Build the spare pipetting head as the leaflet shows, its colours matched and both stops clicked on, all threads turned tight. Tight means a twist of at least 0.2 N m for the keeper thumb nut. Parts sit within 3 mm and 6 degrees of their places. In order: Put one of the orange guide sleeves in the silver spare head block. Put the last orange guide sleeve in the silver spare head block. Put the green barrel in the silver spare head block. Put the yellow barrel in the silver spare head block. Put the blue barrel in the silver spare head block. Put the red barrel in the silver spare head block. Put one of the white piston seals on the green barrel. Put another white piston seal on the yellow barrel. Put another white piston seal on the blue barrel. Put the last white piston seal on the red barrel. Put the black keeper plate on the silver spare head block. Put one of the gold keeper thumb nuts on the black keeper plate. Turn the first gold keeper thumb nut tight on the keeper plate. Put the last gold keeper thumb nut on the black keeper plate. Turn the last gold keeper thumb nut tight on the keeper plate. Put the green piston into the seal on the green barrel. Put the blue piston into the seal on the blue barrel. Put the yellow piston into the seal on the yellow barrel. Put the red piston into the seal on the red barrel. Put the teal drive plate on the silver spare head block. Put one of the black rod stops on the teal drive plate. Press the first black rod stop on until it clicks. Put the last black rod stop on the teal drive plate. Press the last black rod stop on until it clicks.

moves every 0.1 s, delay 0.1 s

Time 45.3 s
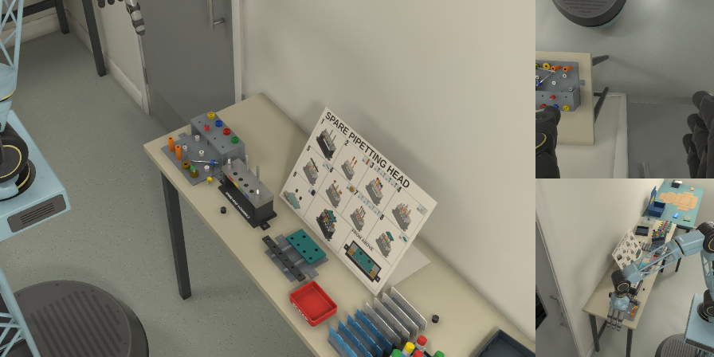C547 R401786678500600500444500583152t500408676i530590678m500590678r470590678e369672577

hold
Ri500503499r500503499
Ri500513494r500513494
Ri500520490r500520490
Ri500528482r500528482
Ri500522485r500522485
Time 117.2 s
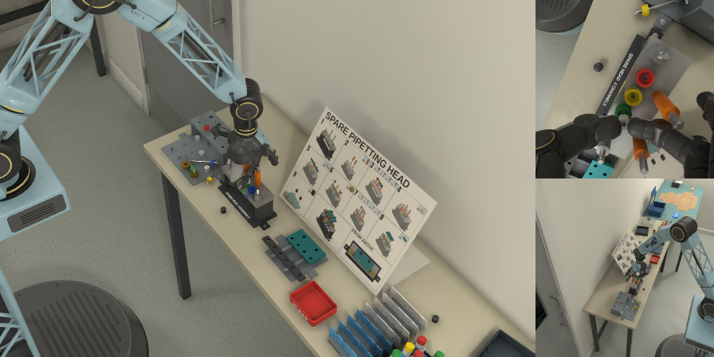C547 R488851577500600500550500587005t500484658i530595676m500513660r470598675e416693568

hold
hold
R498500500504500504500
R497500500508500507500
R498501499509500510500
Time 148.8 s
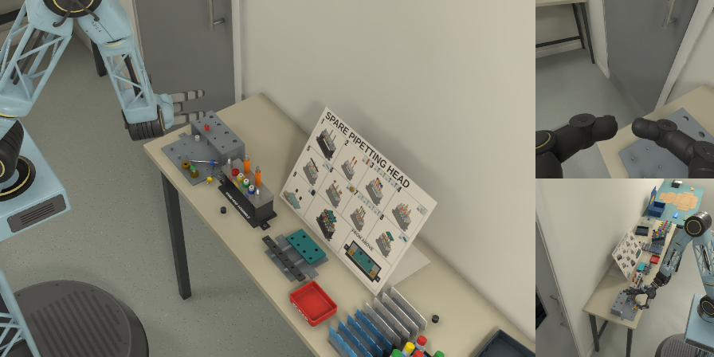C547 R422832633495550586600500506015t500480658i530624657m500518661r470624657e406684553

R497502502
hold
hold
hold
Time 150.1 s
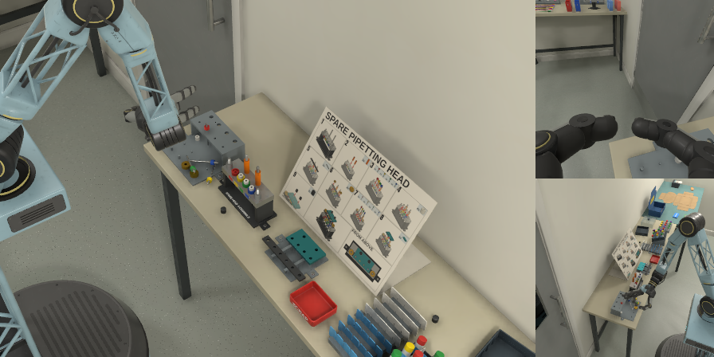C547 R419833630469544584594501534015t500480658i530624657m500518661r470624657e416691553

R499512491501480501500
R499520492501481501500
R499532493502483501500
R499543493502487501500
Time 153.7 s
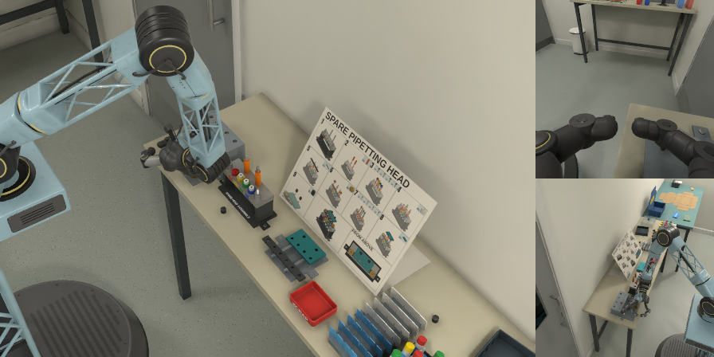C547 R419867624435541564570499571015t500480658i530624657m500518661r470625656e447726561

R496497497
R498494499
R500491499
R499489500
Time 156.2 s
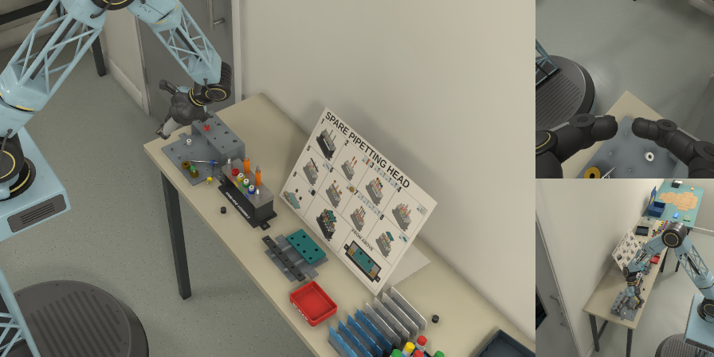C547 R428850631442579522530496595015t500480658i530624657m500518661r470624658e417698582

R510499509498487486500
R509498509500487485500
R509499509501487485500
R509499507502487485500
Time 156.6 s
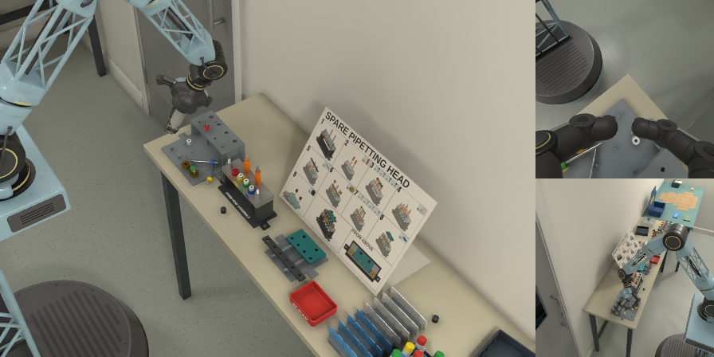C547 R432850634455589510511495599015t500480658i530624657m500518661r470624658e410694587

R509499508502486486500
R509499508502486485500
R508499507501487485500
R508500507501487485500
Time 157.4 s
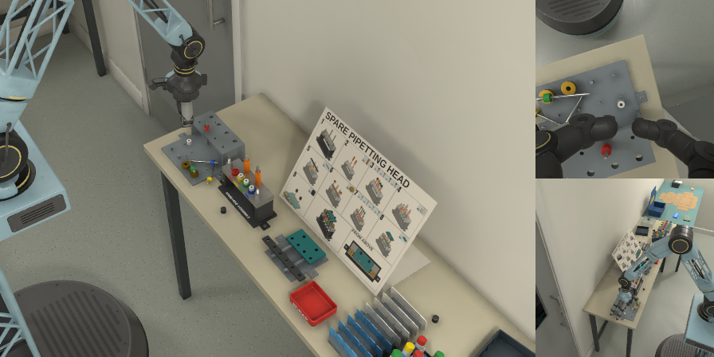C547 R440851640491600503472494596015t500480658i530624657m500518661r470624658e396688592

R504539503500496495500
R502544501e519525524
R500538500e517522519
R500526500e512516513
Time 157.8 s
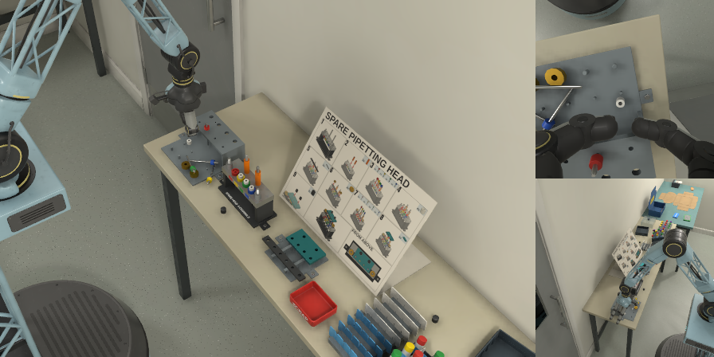C547 R442864641499600503466496594015t500480658i530624657m500518661r470624658e401695600

R499512500e507508505
Re502502501
hold
hold
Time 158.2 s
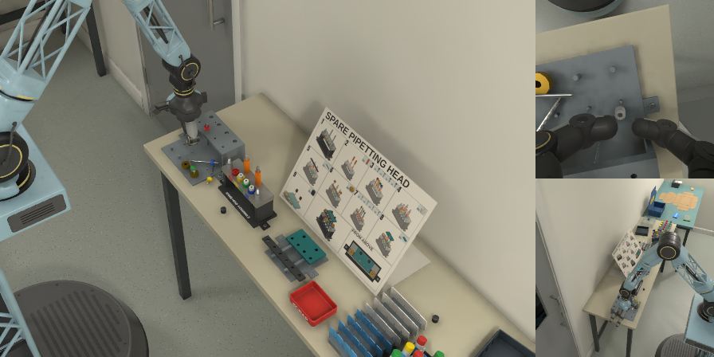C547 R442871641499600504466496594015t500480658i530624657m500518661r470624658e404699603

hold
R501505498
R501509497
R501512497
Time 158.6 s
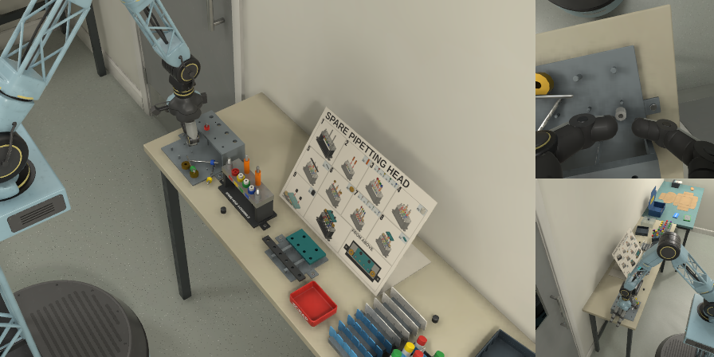C547 R442872641499600504466496594015t500480658i530624657m500518661r470624658e404699603

R501510499
R500506499
hold
hold
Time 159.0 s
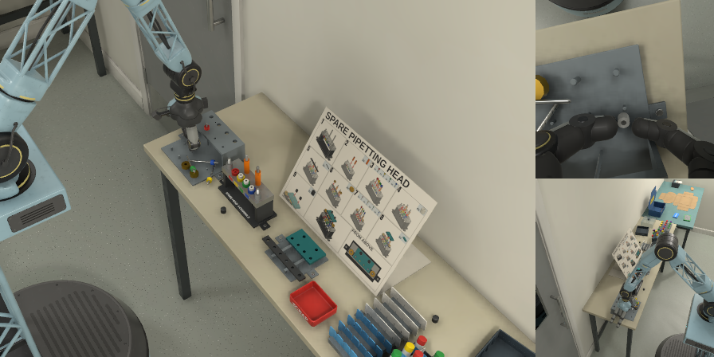C547 R443875640499600504466496594015t500480658i530624657m500518661r470624658e407702604

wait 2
Rt500504500m500496500
Rt500505500m500494500
Rt500505500
Rt500504500m500494500
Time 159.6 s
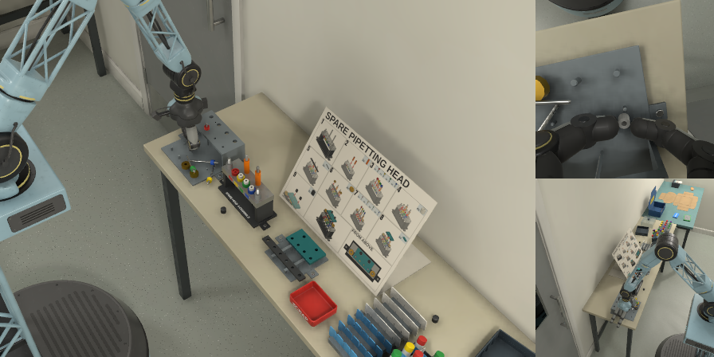C547 R443875640499600504466496594010t500482658i530624657m500515661r470624658e407702604

Rt500499500m500499499
Rt500501498i500498502m500496497r500499500
Rt500502498i500495504m500495497r500497503
Ri500493506r500495504
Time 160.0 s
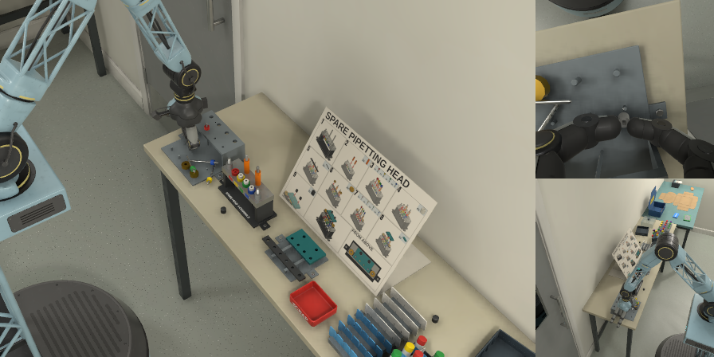C547 R443875640499600504466496594006t500483658i530624657m500512660r470623658e407702604

R500498500t500504498i500492506m500494497r500495504
R500494500i500492506m500493497r500494505
R500485500t500505497i500492506r500492506
R500475500i500492505m500492496r500492506
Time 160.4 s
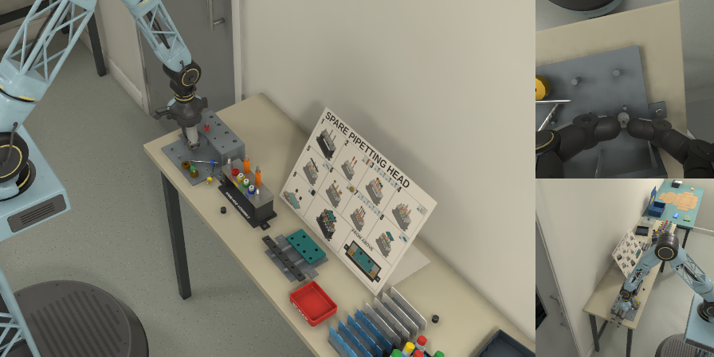C547 R443874640499600504466496594006t500483658i530616664m500512660r470617664e406701604

R500462500i500492505
R500451500i500492505r500496503
R504445495i500492505r500498501e471470476
R510447487i500492504
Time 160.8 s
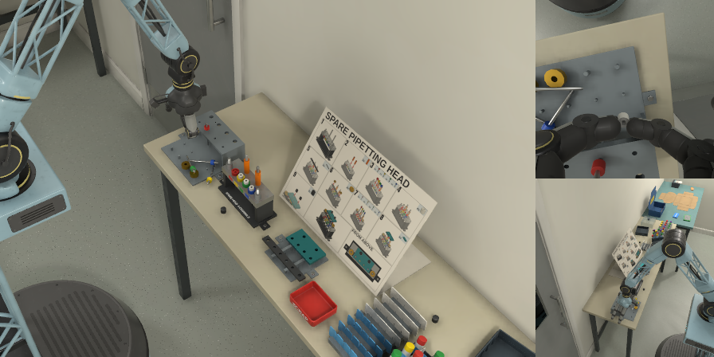C547 R443861640499600504466496594006t500483658i530606670m500512660r470609670e399692597

R516457479499504501500i500491504
R520471473499511501500
R524484468499518501500
R527492465499520500500
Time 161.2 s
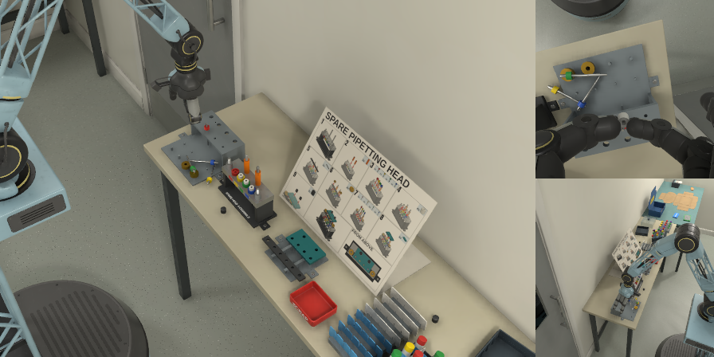C547 R448843633499600504472496596006t500483658i530597675m500512660r470603673e391683587

R532497459498521500500
R534499456498520500500
R535500454498520500500
R534500453499520500500
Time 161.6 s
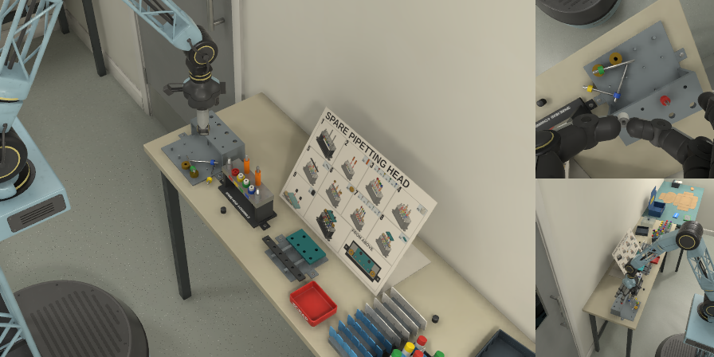C547 R459841617500600502500498600006t500483658i530596675m500512660r470603673e393683583

R534501454499520500500
R534501455499520499500
R531507460499518499500e516509499
R524516467499515500500e520513503
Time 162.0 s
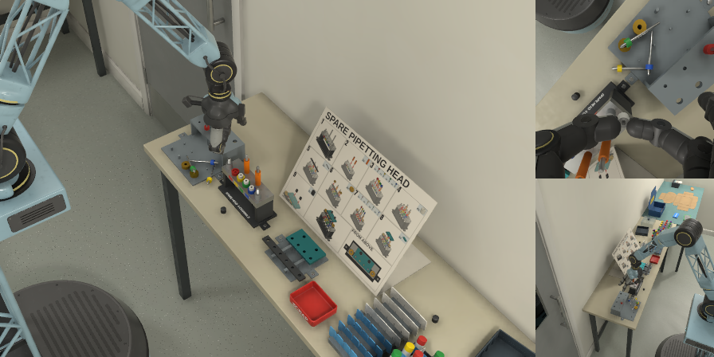C547 R473841599500600501527499596006t500483658i530596675m500512660r470603673e399685578

R517523477499510500500e522515504
R509524488499505499500
R503518496
hold
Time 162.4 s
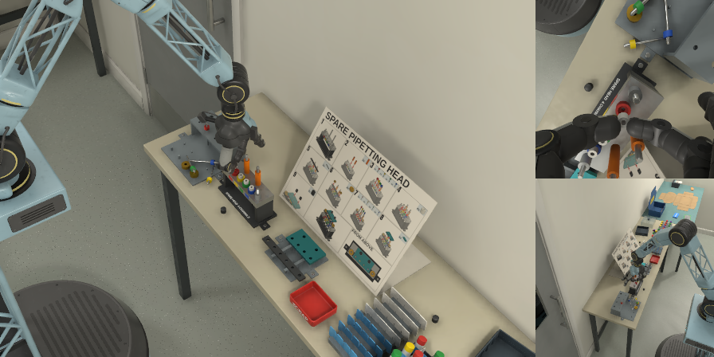C547 R480849588500600500542500591006t500483658i530596675m500512660r470603673e407690579

hold
R500499499500500500500
hold
R500500500500500499500
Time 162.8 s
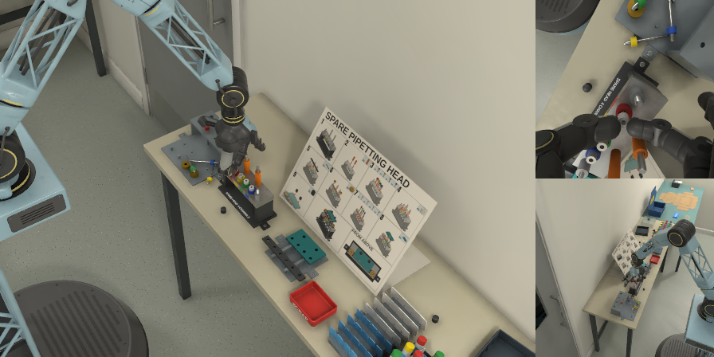C547 R480851588501600500542500591006t500483658i530596675m500512660r470603673e409691579

R499501501500500494500
R497501501500500489500
R497501501498500486500
R498502501497500488500
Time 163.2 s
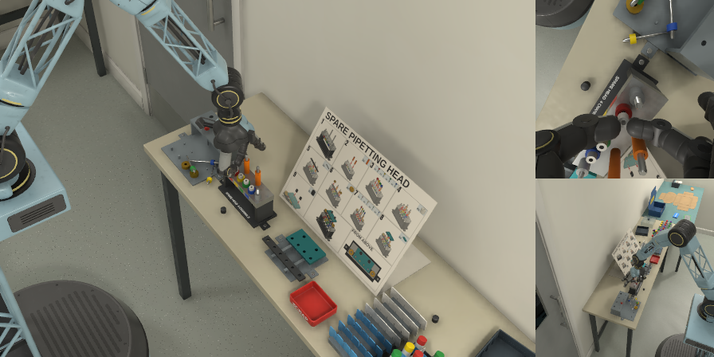C547 R480851588508600500542497591006t500483658i530596675m500512660r470603673e406689580

R499503502497500492500
R499502501
R498501500
R497501501500500501500
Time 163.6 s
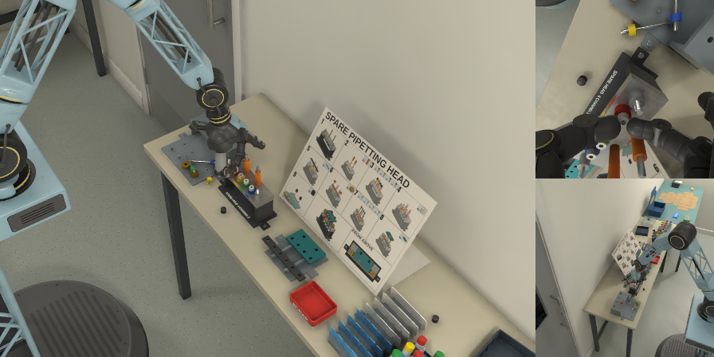C547 R480852589519598497542495591006t500483658i530596675m500512660r470603673e402688585

R499502500502500505500
R502501499504500509500
R504501498505500511500
R503501499505499511500
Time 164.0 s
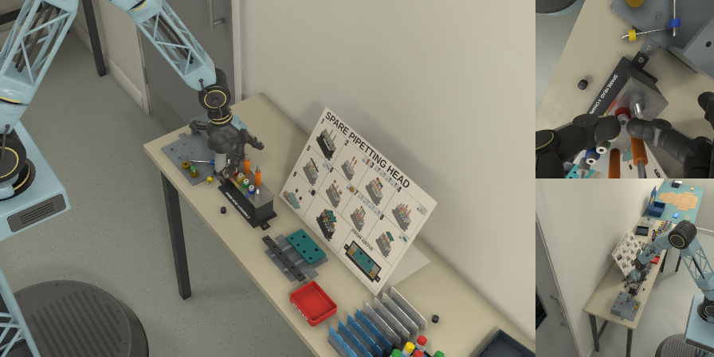C547 R479852589514599499542495591006t500483658i530596675m500512660r470603673e405689582

R502500500504500507500
R501500499502500503500
hold
hold
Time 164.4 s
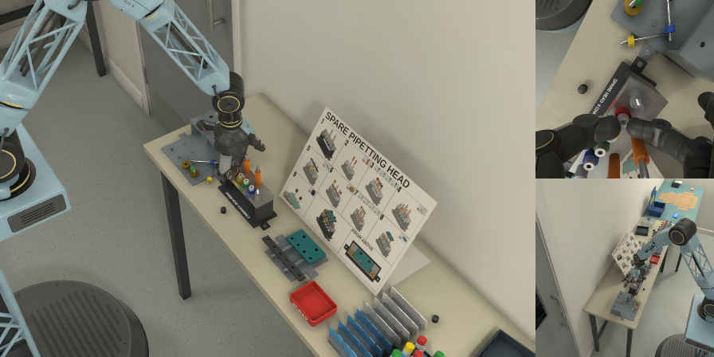C547 R480853588504600504542495591006t500483658i530596675m500512660r470603673e410690576

hold
hold
Rt500503498m500496498r500503498
Rt500501500m500499500r500501500
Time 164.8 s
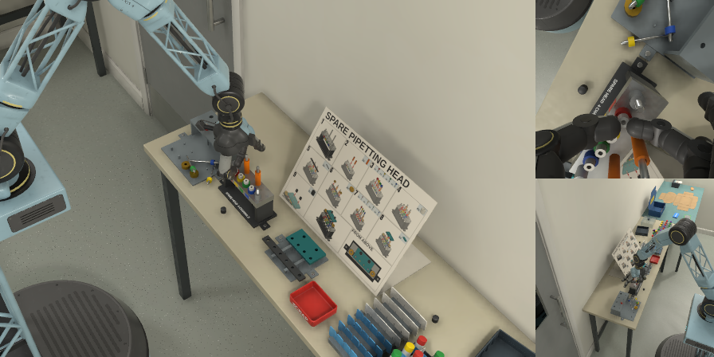C547 R480853588504600504542495591006t500483658i530596675m500512660r470603673e410690576

Rt500499500m500501500
hold
Rt500498500m500502500
Rt500496500i500512494m500505500r500509494
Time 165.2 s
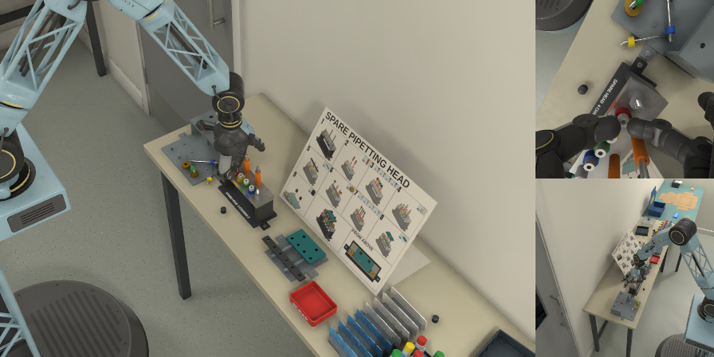C547 R480853588504600504542495591006t500483658i530596675m500513660r470603673e410690576

Rt500497500i500520489r500513491
Ri500518490r500516488
Ri500515490
Ri500511491r500509492
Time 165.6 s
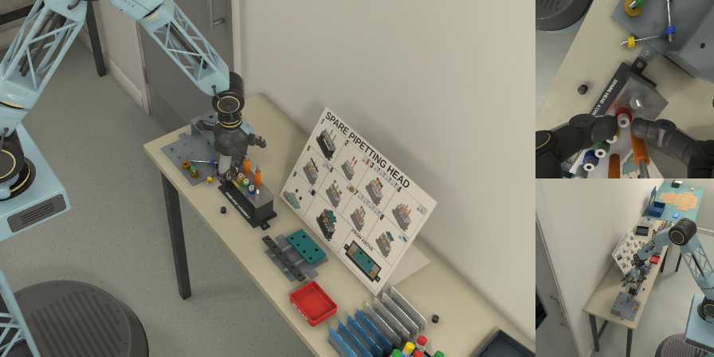C547 R480853588504600504542495591014t500480658i530612667m500517660r470614666e410690576

R500496500i500509493r500506495
R500491500i500506495
R500486500t500501500
R500485500r500501499
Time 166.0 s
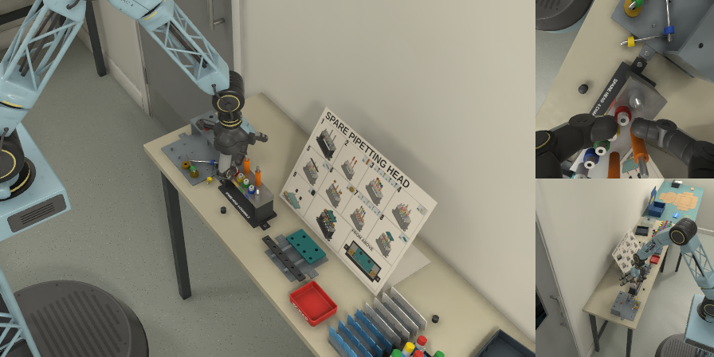C547 R480851588504600504542495591015t500480658i530624658m500517660r470624658e409690576

R500488500
hold
hold
hold
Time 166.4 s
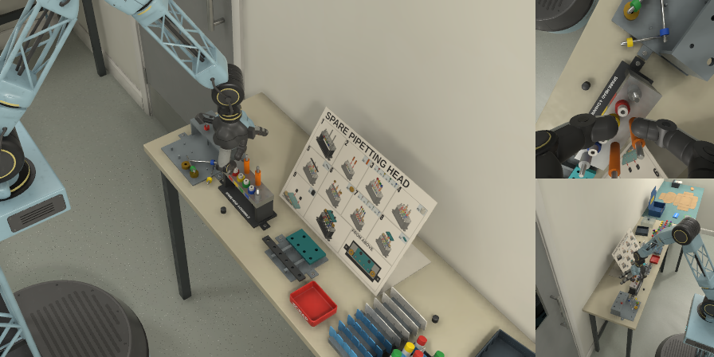C547 R480847588504600504542495591014t500481658i530624657m500517660r470625657e406687575

hold
Rt500504507m500493502
hold
Rt500503506m500493502
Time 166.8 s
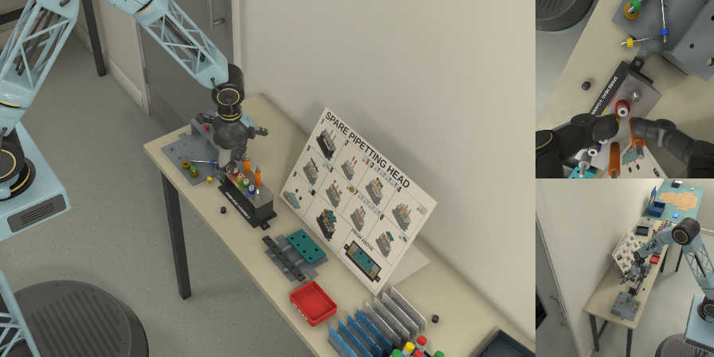C547 R480847588504600504542495591010t500482661i530624657m500515662r470625657e406687575

Rt500501504m500497503
Rm500499503
Rm500501503
Rt500499502m500502504
Rm500503504
Rm500503504
Rm500504504
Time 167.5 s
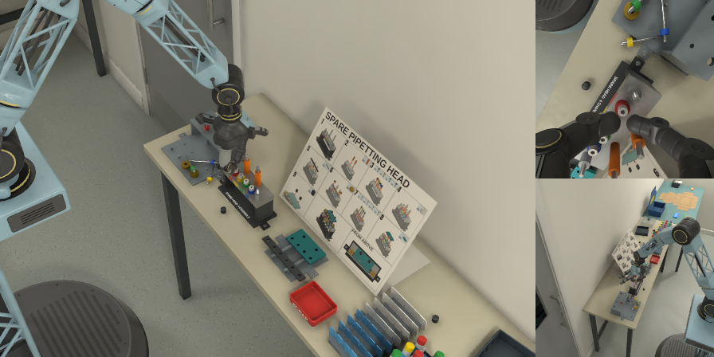C547 R480847588504600504542495591008t500482668i530624657m500513669r470625657e406687575

Rm500504503
Rt500500501m500504504
Rt500498502m500504503
R500495500t500496504m500504503
R500485500t500494504m500504503
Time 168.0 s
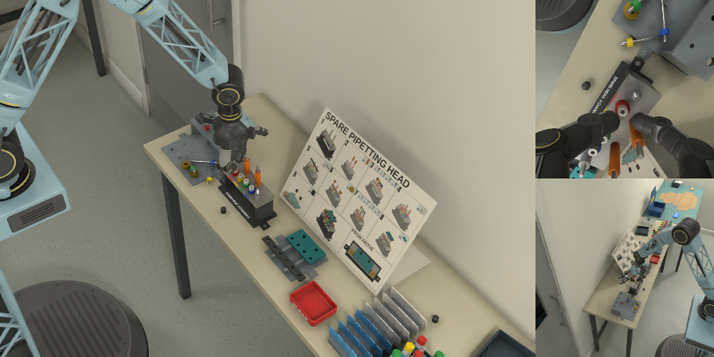C547 R480847588504600504542495591014t500482670i530624657m500519674r470625657e406687575

R501472498t500494504m500504503
R503461493500501500500t500495503m500504503
R511463481500505500500
R521479465500509501500
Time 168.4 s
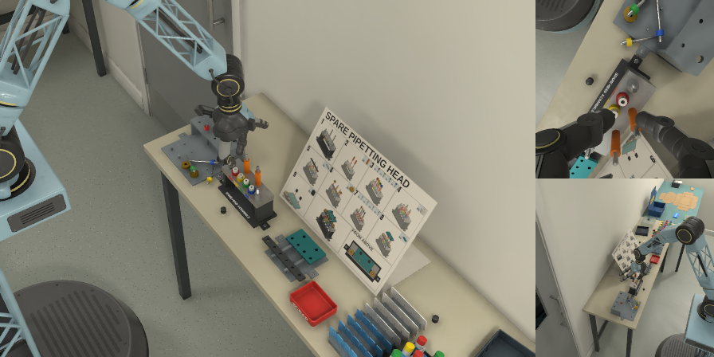C547 R480837588504600504542495591025t500475675i530624657m500524677r470625657e400683572

R527495452500512501500
R530501447500513501500
R529500447500513501500e520510490
R529500448500513501500
